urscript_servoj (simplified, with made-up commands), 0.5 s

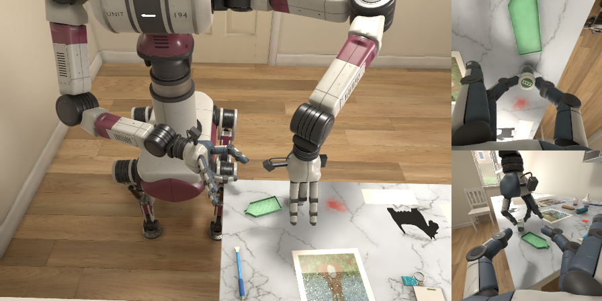R joints 32 8 116 95 27 7 -94, 478 233 95, 42 91 0, 91 -42 0, 49, tips 0 -35 145, 23 103 129, 0 33 147, -23 103 129. L joints 116 63 50 103 91 62 -137, 518 389 50, 0 0 -100, -100 -9 0, 23, tips 0 22 144, 23 -84 143, 0 -19 145, -23 -89 140. Torso joints 162. Camera 1088 221 769, -71 -2 -71, -3 100 0
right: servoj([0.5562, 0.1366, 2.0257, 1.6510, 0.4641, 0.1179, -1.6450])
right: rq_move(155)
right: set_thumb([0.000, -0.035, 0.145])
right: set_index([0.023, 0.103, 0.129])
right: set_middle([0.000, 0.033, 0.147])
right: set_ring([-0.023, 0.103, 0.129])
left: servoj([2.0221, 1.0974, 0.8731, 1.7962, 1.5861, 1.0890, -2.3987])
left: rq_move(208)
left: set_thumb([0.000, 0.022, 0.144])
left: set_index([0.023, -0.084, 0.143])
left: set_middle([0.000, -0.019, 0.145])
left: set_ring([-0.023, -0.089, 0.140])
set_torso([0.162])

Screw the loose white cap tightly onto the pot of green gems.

right: rq_move(154)
right: set_index([0.023, 0.102, 0.130])
right: set_ring([-0.023, 0.102, 0.130])
left: servoj([2.1049, 1.0942, 0.8809, 1.8518, 1.6205, 1.1605, -1.7590])
left: rq_move(238)
left: set_thumb([0.000, -0.004, 0.132])
left: set_index([0.023, -0.089, 0.139])
left: set_middle([0.000, 0.020, 0.124])
